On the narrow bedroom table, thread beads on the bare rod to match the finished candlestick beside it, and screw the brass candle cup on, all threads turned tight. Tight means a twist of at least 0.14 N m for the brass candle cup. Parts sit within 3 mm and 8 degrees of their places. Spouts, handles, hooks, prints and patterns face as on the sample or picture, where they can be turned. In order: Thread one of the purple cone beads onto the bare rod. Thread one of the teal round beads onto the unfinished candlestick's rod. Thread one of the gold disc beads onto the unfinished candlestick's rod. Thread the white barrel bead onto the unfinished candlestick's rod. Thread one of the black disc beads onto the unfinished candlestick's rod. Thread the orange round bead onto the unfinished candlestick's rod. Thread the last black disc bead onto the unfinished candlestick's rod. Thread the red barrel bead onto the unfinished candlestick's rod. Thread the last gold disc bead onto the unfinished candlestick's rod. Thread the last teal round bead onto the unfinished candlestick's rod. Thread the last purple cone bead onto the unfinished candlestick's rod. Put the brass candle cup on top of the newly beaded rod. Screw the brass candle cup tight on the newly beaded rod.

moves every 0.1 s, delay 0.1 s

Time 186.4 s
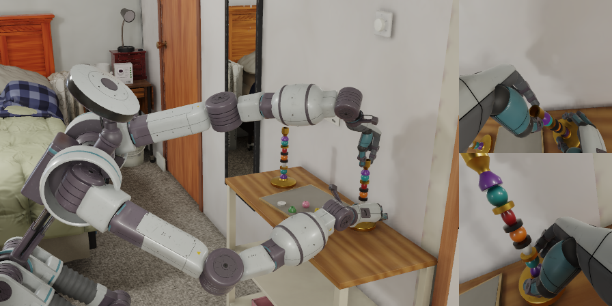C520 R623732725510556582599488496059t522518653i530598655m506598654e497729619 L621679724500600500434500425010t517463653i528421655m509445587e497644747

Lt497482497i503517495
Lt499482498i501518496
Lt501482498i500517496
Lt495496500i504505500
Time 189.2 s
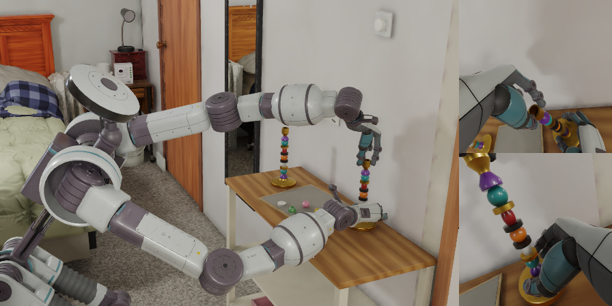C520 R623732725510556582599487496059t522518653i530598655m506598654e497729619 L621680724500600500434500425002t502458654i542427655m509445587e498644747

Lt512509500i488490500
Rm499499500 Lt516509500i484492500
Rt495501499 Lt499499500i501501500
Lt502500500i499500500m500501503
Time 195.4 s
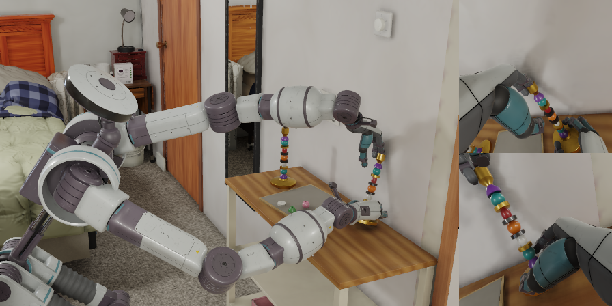C520 R623729725511555583599488495053t532524650i530598655m505598655e497728620 L623680724506600504434506426078t522465652i532359649m508373655e498645747

Rt485483500
Rt484482500
hold
Rt484483500
Rt484482500
hold
hold
Rt484483499
Rt484482499
hold
Rt484483500
Rt484483500
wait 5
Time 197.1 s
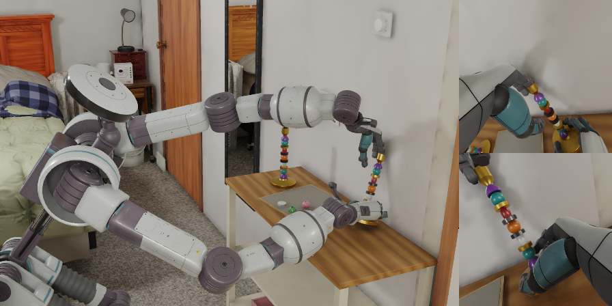C520 R623730725511555583599488495054t533523649i530598655m505598655e497729620 L623680724506600504434506425078t522465652i532359649m508373655e498645747

Rt485484500
Rt486484503
Rt488490504
Rt488492504
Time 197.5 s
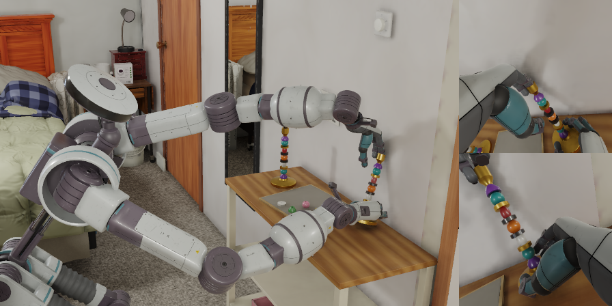C520 R623730724511555583599488495055t534522651i530598655m505598655e497728619 L623680724506600504434506425078t522465652i532359649m508372655e498645747

Rt488494502
Ri500499500m500499500
Rt487496501i500496500m500498500
Rt488499500i500495499m500496499
Rt487497501i500497500m500497500
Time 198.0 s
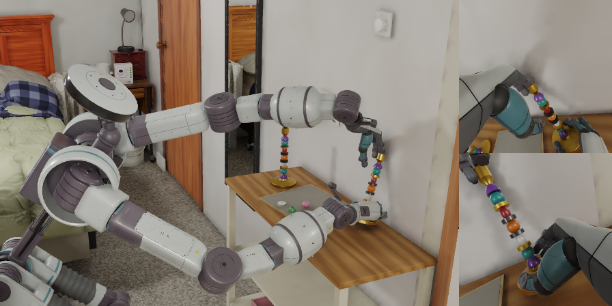C520 R623730724510555583599488496052t534525652i530595655m505598655e497729619 L623680724505600504434506426078t522465652i532359649m508373655e498646747

Rt487495501
Rt487494501i500502500m500498500
Rt487493501
Ri500502500
Rt487492500
Rm500499499
Rt487492501
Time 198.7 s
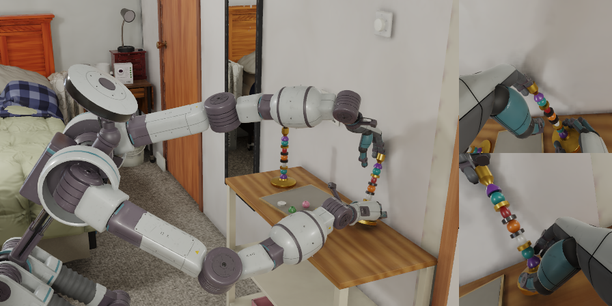C520 R623730724510555583599488496052t534525652i530596655m506598655e497729619 L623680724505600504434506426078t522465652i532359649m508373655e498646747

hold
Ri500501500m500499500
hold
hold
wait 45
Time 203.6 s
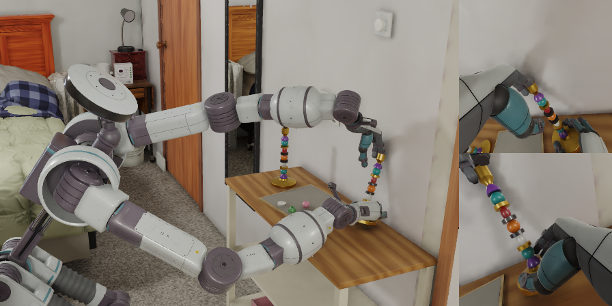C520 R623730724510555583599488496052t535525653i530596655m506598654e497729619 L623680724505600504434506426078t522465652i532359649m508373655e498646747

hold
hold
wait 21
L502521500t500504501m501501500
L502518499t499522503i502512505m501499499
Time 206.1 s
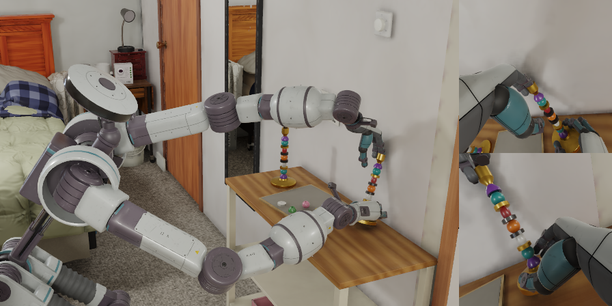C520 R623730724510555583599488496052t535524653i530596655m506598654e497729619 L623680724505600504433506426079t522465653i532359649m508373655e498645747

L502515499t500540502i502511505m501498500
L500514497t500542498m501497500
L497513495i501512505
L494513493i501516506m501498499
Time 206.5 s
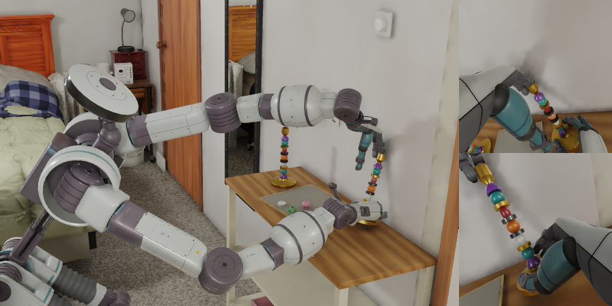C520 R623730724510555583599488496053t535523653i530596655m506597654e497729619 L622679723503600502433504426119t521510653i533359649m508371655e498645747

Rt487493500 L491514492i501518507m501498499
L489515490i501521507m501498499
L489515490i501523508
Rt489497500 L490516489i501524508
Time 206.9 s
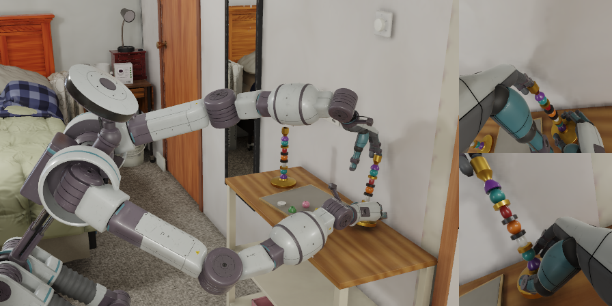C520 R623731724510555583599488496056t531521653i530596655m506597654e497729619 L617678719504600502433505426119t521513652i534361650m509369654e497642753

L491519490i500525508
L492520491i500524507e501504502
L492521493i499523507m500501501e501504503
L492522493i499521506e501504502
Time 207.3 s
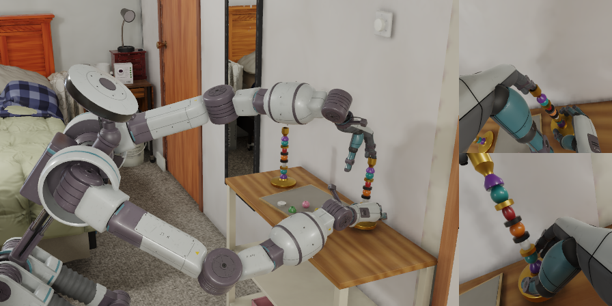C520 R623731724511556582599487496058t524519653i530596655m506597654e497729619 L612677715506600503433506426119t521513652i534372654m509369655e496640757

L494523493m500501500
L496524494
Ri500501500m500501500 L498525496i501514503
Rm500501501 L499524496i501514503
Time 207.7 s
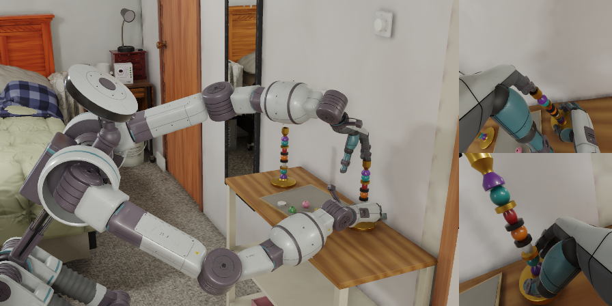C520 R623732724511556582599486496057t522519653i530597655m506596654e497729619 L609677713506600503433506426119t521513652i533372654m509370654e495638759

L500524497i501515504
Rm499502501 L500523497
Li501519505
Rt500500501m499502501
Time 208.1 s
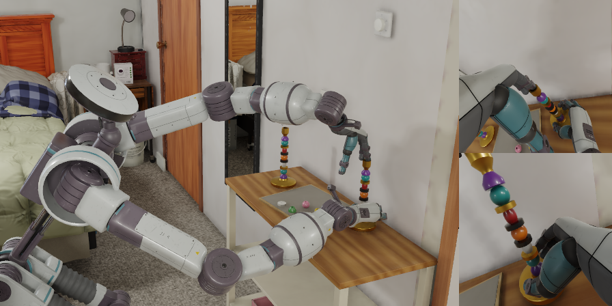C520 R623732724511556582599486496058t522519653i530597655m506597654e497729619 L608678712505600503433506426119t521514652i534368653m509369654e495638760

Li500521506
hold
Rm499502501 Li500522506
L503518499i500523506
Rt499500499 L503514499i500523506
L502510498i500523506
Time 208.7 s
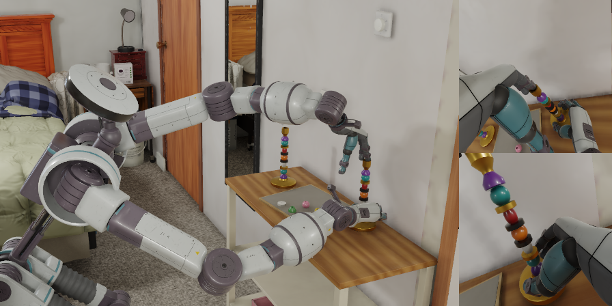C520 R623732724511556582599486496059t522518654i530597655m506597654e497729619 L608677712505600502433505426119t521514652i534369653m509370654e495638759

Rt499500499m499503501 L501507498t500499500i500514504m500502500
L501504497t500495501i500508501m500506500
L501501497t500492501i499507500m500509500
L501501498t500491501i499509500m500510500
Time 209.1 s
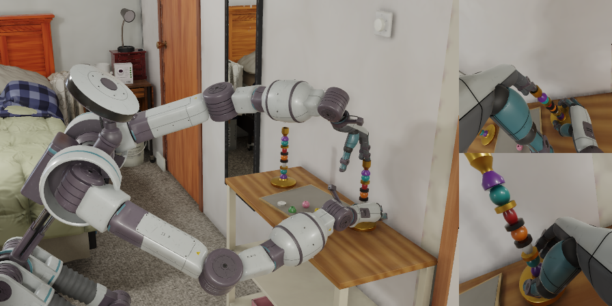C520 R623732724511556582599486496059t522517653i530597655m506597654e497729619 L608676712501600500433501426114t521508653i534373654m509376654e496638757

L502502499t500490500i499500500m500511500
Rt498501500 L504503501t500490500i500495500m500511500
Rt498502500 L505502502t500489500m500511500
L506502504t500489500m500510500
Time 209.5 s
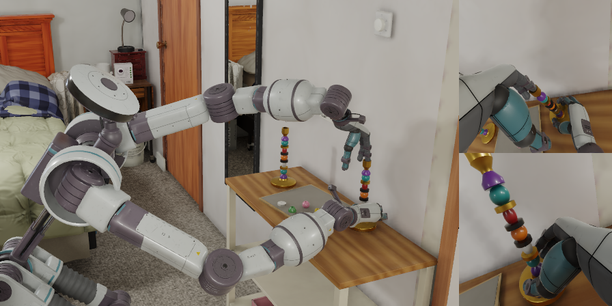C520 R623732724511556582599486496059t522518653i530597655m506598655e497729619 L609676712498600498433497426093t521495653i533374655m509390654e496639756

L507502505t500489500m500510500
L509503506t500489500m500511500
L510503507t500490500m500511500
Rt497500501m498502500 L510504507t500491500m500511500
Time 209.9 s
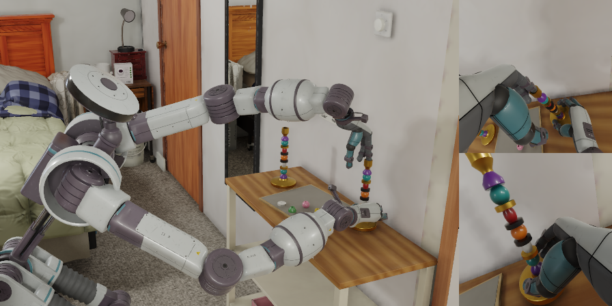C520 R623732724511556582599487496058t524520653i530597655m506599655e497729619 L612676715498600498433497426069t521480653i533376656m509405654e496640754

Rt496500501 L511504508t500492500m500505500
Rt494499501 L511505508t500493500m500505500
Rt493498500m499500500 L512505508t500502500i501497499m500501500
Rt491497499m500499500 L512505508t501496499i501502500m500505499
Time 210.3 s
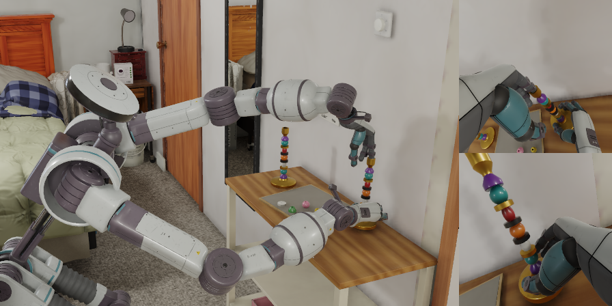C520 R623731724510555583599488496057t526521654i530597655m505600655e497729619 L614676717498600498433497426060t521474653i532378656m509411654e497641751

Rt490497499 L513505508t501486497i501507501m500509498
Rt489496499 L512505508t502479495i501506500m499511497
Rt488496499m501498499 L512506508t501483496i501502499m499509498
Rt488496499m501497499 L512505508t501489498i501498498
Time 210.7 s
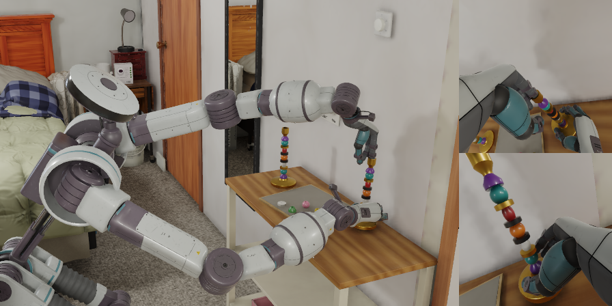C520 R623731724510555583599488496057t526521653i530597655m505599655e497729619 L618676720498600498433497426027t523457649i532398659m508422651e497643747

Rt487495499 L511505507i501496497
Rt486494499m500499500 L510504506t500496499i501496497
Rt485494499 L510505506t500495499i501496498
Rt484493499 L509505506t498518505i501509498m501491503
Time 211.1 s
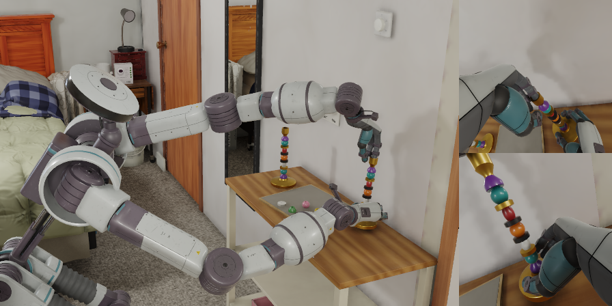C520 R623731724510555583599488496055t526521653i530597655m506597654e497728619 L621676722498600498433497426016t523450648i531403656m508424651e497644741

Rt483492499 L508505504t498522505i501512497m501489503
Rt483492499 L507505504i502509498
Rt483491499 Li502504499m501491502
Li503497501
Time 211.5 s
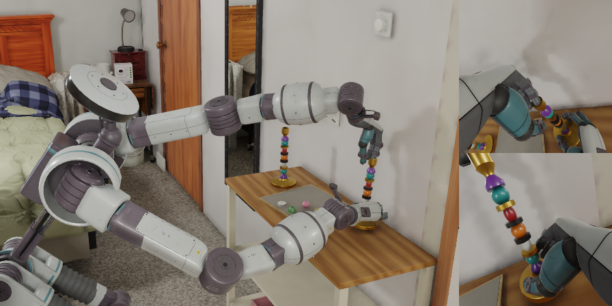C520 R623731724510555583599488496056t523521653i530597655m506597654e497728619 L622677724498600498433497426033t521471653i532422652m509413654e497645738

Rt483491499 Li503492502
L504504501i503489503m500501500
Rt484490499 Li502487503
Li502486503
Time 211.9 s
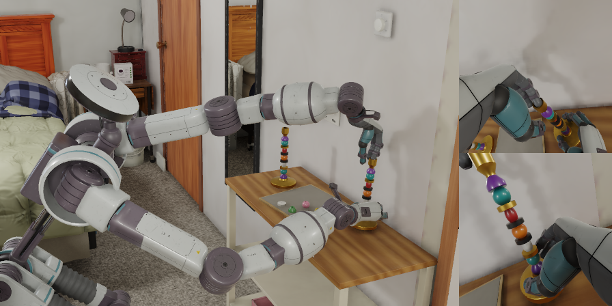C520 R623730724510555583599488496056t522521653i530597655m506597654e497728619 L622677724498600498433497426035t521472653i533421653m509412655e497645737

Rt484489498 Li502485503
Li502485502
Rt483488498 Li502485502
Li502486502
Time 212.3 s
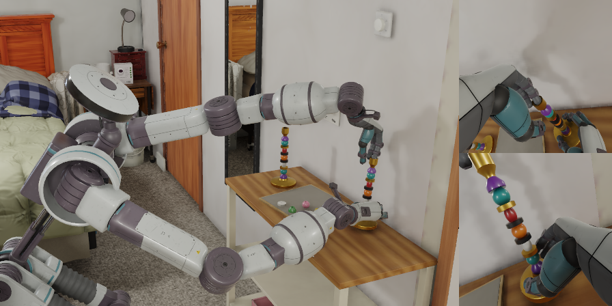C520 R623730724510555583599488496056t522521653i530597655m506597654e497728619 L622676724498600498433497426038t521472653i534415654m509412655e497645737

Rt483487498 Lm500501500
Rt483486498 Li502488501
hold
Rt482485498 L503506500i502489501
L501506498
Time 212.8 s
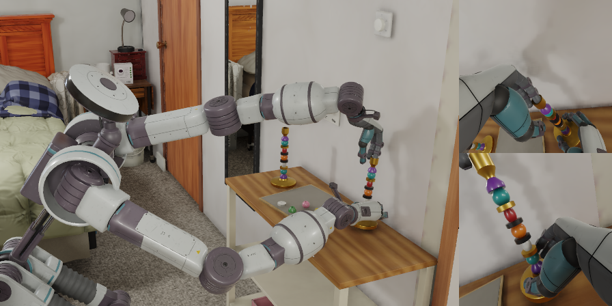C520 R623730724510555583599488496056t522521653i530597655m506597654e497728619 L622676724498600498433497426040t521472653i534412655m509412655e497645738

Rt482485498 L499506497
Rt482484498 L497506495
L495506495m499501499
L493506494e500494518
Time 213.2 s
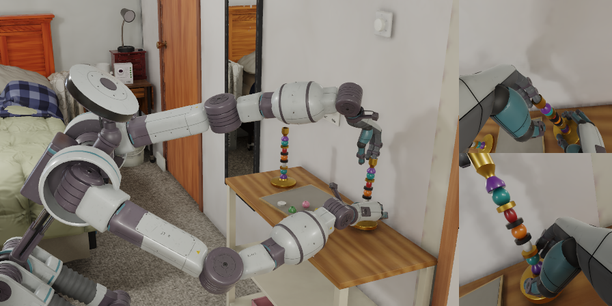C520 R623730724510555583599488496057t521520653i530597655m506597654e497728619 L620676722498600498433498426040t521472653i534411655m509412655e497644745

Rt483484498 L494506495i502491501e499494514
Rt484485498 L495506495
Rt486486498 L496506496i502492501m501499501
L498505496
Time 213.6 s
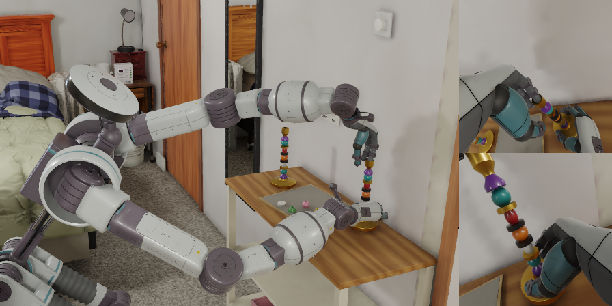C520 R623731724510555583599488496061t518516653i530597655m506597654e497729619 L616677719499600499433498426040t521472653i534411655m508413654e497641751

Rt489489498 L500504498i502493501
L501502498
Rt491492498 L502499499i502495500
Rt492493499 L502495499
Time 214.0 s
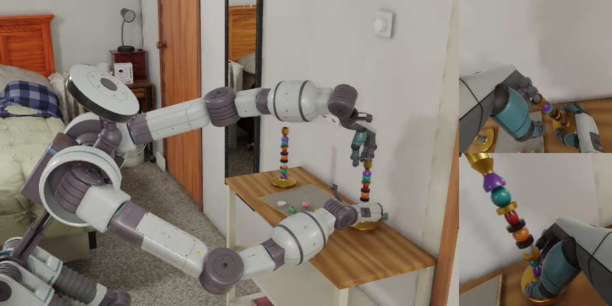C520 R623731724510556582599488496063t517514653i530597655m506597654e497729619 L615677719498600498433497426041t521472653i534409655m509412655e497641752

Rt492494499 L502491499i502497500
Rt492495499 L502487499i501497500
Rt493496499 L502489500i500500501
Rt494497500 L502492500i498505500
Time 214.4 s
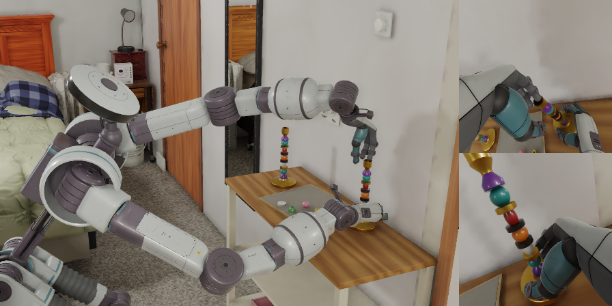C520 R623732724510556582599488496063t518513653i530597655m506597654e497729619 L615672718498600498433497426042t521472653i535407655m509412655e496639749

Rt494498500m500501501 L502496500
Rt494499500 Li499504499
Rt495499499
Rt495500499
